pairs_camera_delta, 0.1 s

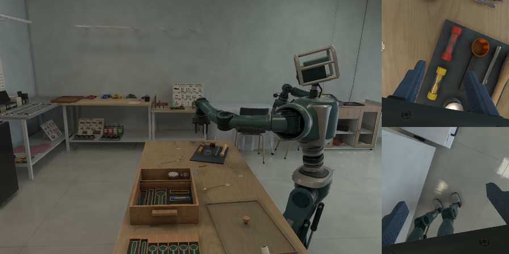R 618 -78 1980, -25 92 30, 77 1 64, 110. L 68 30 1774, 2 83 55, 100 4 -9, 55. Base. Camera 1577, 2 -97 -25

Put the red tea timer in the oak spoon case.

R: position x=+0 y=+0 z=+0 rotation rx=+0.0 ry=+0.0 rz=+0.0 | L: position x=+7 y=-11 z=+38 rotation rx=+1.3 ry=+5.8 rz=+1.8
